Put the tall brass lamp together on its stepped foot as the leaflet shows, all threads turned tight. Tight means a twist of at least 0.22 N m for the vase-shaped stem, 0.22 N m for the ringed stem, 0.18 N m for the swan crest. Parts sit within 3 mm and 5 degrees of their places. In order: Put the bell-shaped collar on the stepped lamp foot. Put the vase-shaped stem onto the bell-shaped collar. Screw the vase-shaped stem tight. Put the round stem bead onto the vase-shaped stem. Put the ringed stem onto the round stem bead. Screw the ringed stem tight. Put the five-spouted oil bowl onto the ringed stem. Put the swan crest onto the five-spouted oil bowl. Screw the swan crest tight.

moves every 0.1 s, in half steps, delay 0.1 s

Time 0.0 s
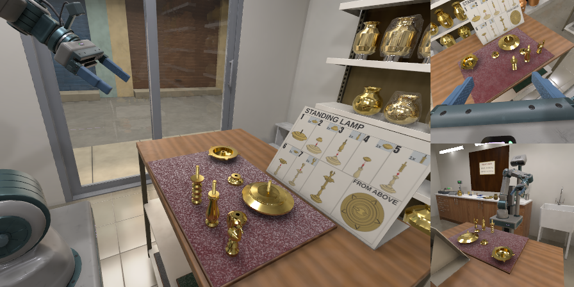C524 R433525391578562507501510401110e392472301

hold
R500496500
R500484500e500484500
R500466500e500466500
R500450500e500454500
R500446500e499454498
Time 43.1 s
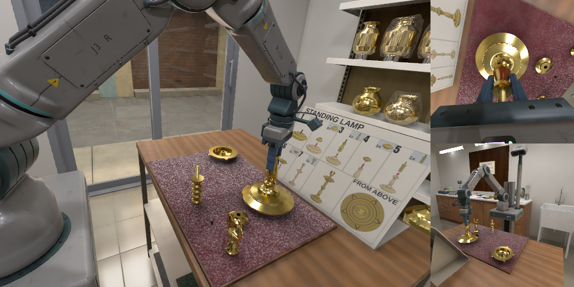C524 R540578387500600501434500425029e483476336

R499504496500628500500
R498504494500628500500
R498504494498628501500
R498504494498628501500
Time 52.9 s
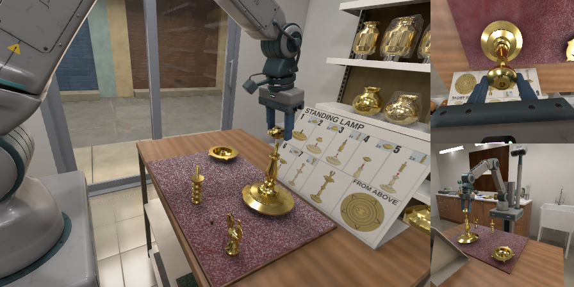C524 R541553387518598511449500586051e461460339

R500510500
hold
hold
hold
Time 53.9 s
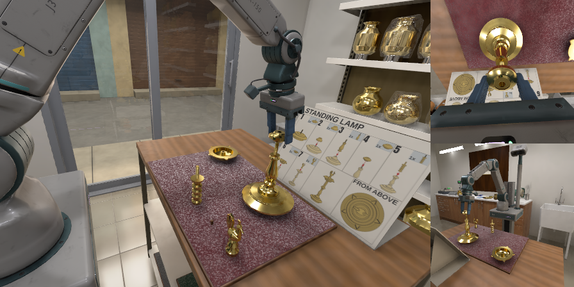C524 R542556388519598511449500586051e463461340

R500508500
R500510500
R500510500
R499508498
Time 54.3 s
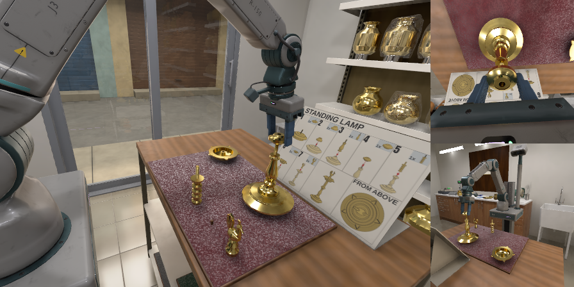C524 R542557388519598511449500586051e463462341

R499508498
R499510498
R500510500
R500510500
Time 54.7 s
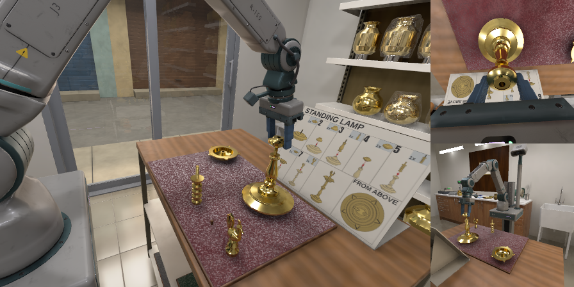C524 R542560388519598511449500586051e464462341

R500508500
R500510500
R500510500
R500510500
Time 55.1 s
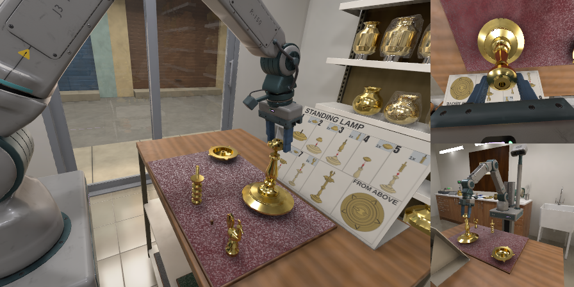C524 R542562388519598511449500586051e465463342

R500508500
R499510498
R499510498
R500510500
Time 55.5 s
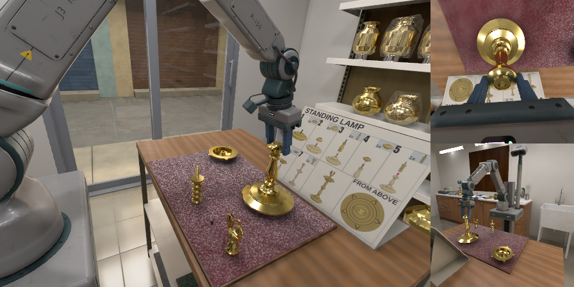C524 R542564388519598511449500586051e466464342

R500508500
hold
hold
hold
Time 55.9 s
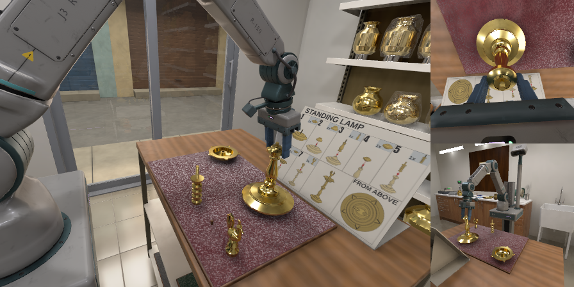C524 R542566388519598512449500586051e466464343

R500502500500500500521
hold
hold
hold
R498492499
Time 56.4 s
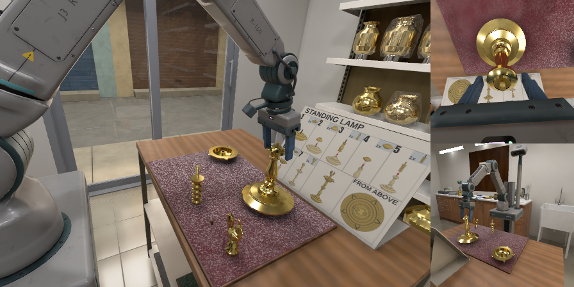C524 R542566388519598512449500586072e466464343

R495476497
R474464495499486502500
R440464493497464505500
R403474489495438506500
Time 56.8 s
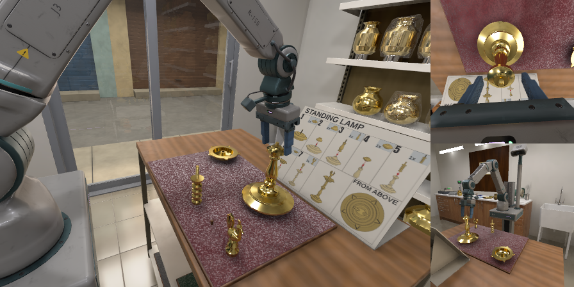C524 R539562387517598512444500583072e464462341

R378484488492418507500
R367498487488402508500
R366512489486394508500
R371530492485392506497
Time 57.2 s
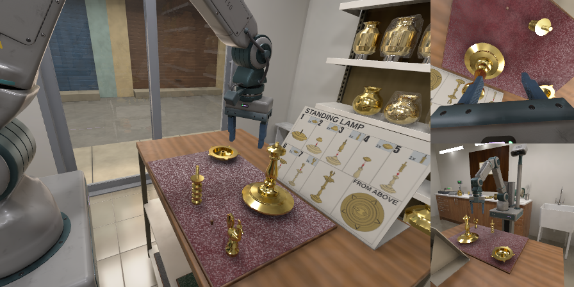C524 R515559385506599512407501538072e455455332

R376546495484392503500
R389566499485400500500
R407584502489410497500
R435590504491434498500
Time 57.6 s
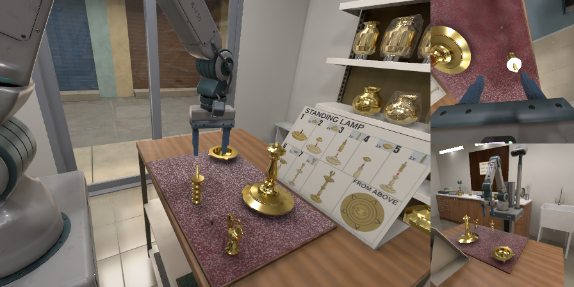C524 R492570384499600503405501468069e450452331

R466582504496464499500
R490576501498486501500
R499578498
R500574500500500500500
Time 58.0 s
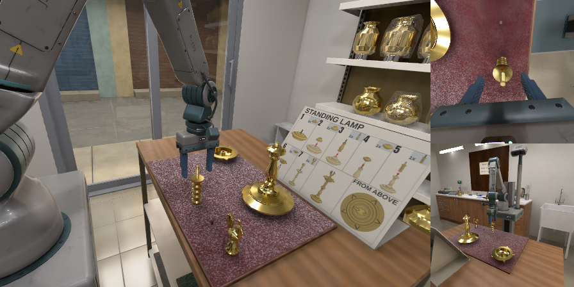C524 R485587384500600500416500445069e457457338

R500560500
R500538500
hold
R500504500
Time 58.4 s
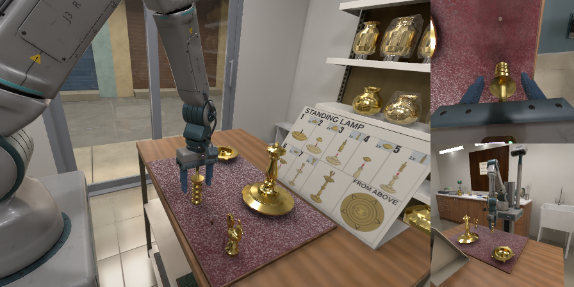C524 R485597384500600500416500446069e463463345

hold
hold
R500500500500500500460
R500500500500500500460
R500500500500500500460
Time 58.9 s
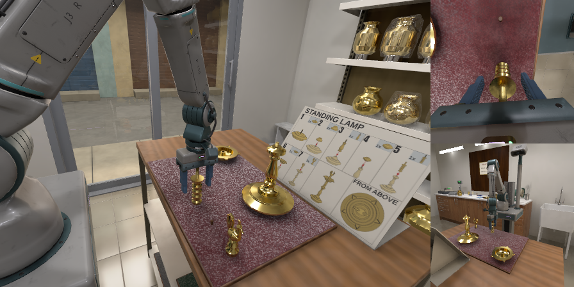C524 R485598384500600500416500446057e463463345

R502500499500500500490
R502496499500500500490
R500476500500500500490
R502450499500498500500
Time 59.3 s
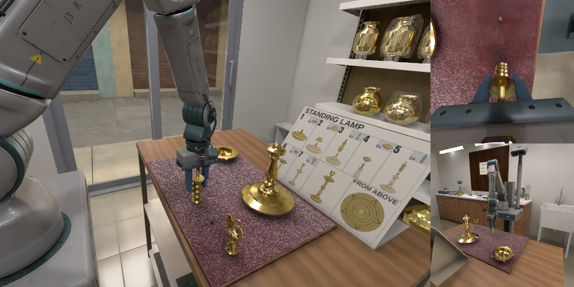C524 R485597384500600500416500446039e463463345

R509418502500482500500
R523396502500462500500
R547386505502442499500
R568386505502428499500
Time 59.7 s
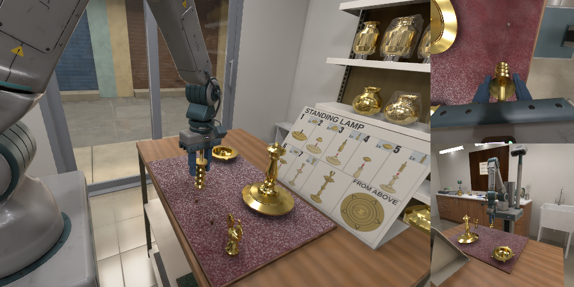C524 R488581384500600500426500432039e458457337

R585394504500416500500
R592400502500410500500
R600408500500408500500
R606414500502408499500
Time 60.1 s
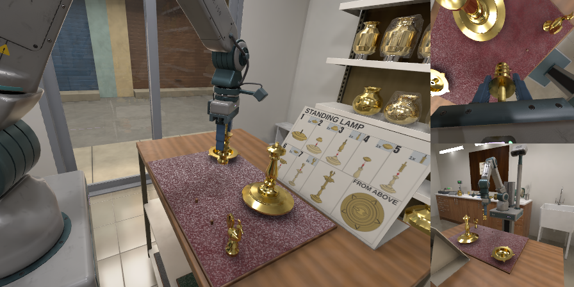C524 R505560385500600500475500403039e458455327

R614426504502412499500e555530490
R614436506502416499500
R609448508499428498500
R596458507499442498500
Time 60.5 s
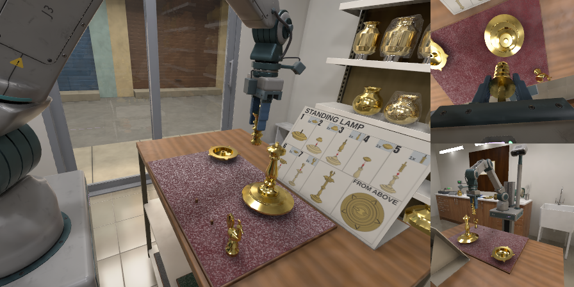C524 R527546386499600500534500406039e469461324

R573472506501460498500
R549486504502476499500
R523502502
R508510500500496500500
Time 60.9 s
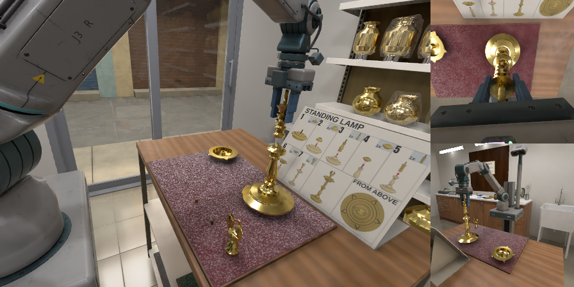C524 R541541387500600500556500417039e479469325

R500510500
hold
hold
R498496501
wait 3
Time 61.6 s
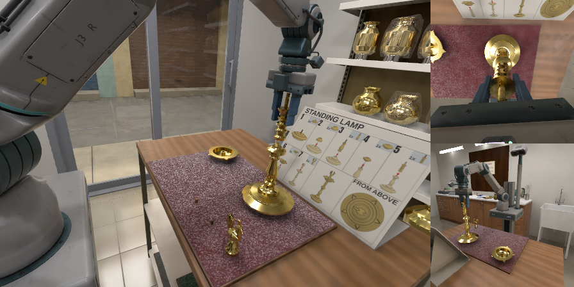C524 R541543387500600500557500418039e480470326

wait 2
R496496499
R493498496
R490500495
R492502494
R493502496
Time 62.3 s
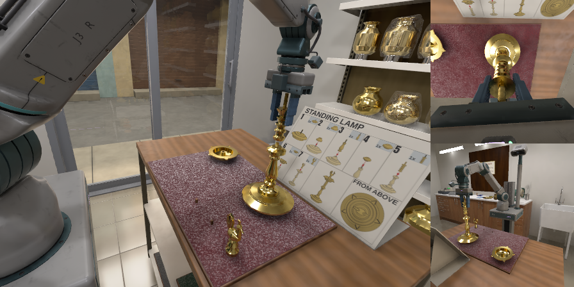C524 R540543387500600500557500418039e479469325

R495504497
R498504499
R499506498
R499506498
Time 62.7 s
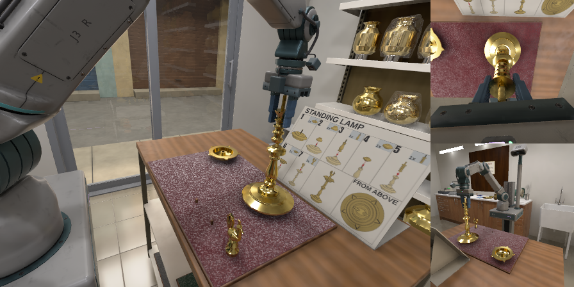C524 R539545386500600500557500418039e479469325

R499508498
R500508500
R500510500
R500498500
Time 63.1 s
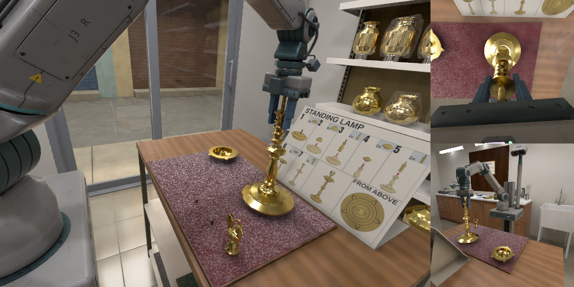C524 R539545386500600500557500418039e479469324

hold
hold
R500498500
hold
hold
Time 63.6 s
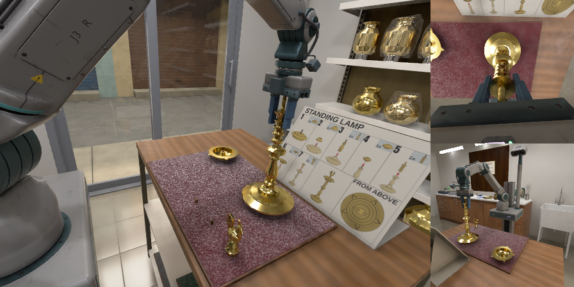C524 R539545386500600500557500418039e479469325

hold
R502496501
R504498501
R504502501
R500506500
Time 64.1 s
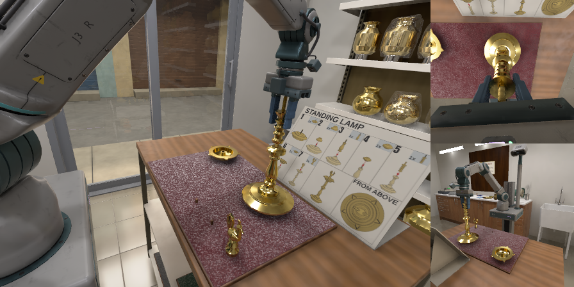C524 R540546386500600500557500418039e479469325

R500506500
R499504498
R500500500
R500500500
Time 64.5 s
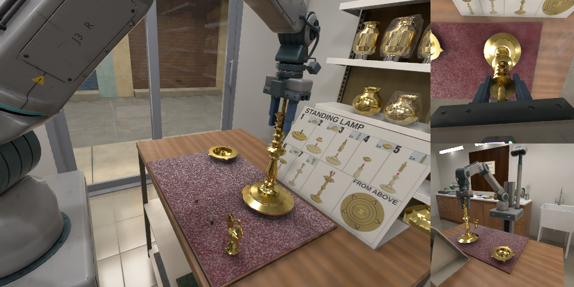C524 R540547386500600500557500418039e480470325

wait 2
R500502500500550500500
R499502502500600500500
R499502502498628501500
R501504502498630501500
